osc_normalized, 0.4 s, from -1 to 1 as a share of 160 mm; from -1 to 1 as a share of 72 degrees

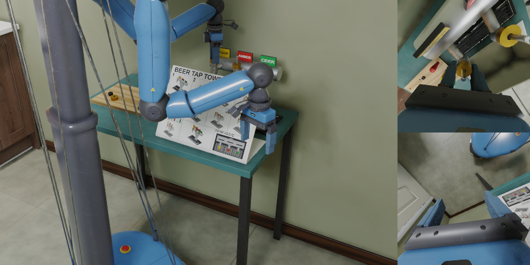R 290 -401 236, 1 -1 -100, 0 100 -1, 94. L 602 145 273, 0 0 -100, -51 -86 0, 35. Base. Camera -616 -1202 969, 55 66 -50, 76 -64 -1

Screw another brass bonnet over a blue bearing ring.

[0.000, 0.000, 0.000, 0.000, 0.000, 0.000, -1.00, 0.003, -0.002, -0.001, -0.001, -0.001, -0.703, 1.00, 0.000, 0.000, 0.000]
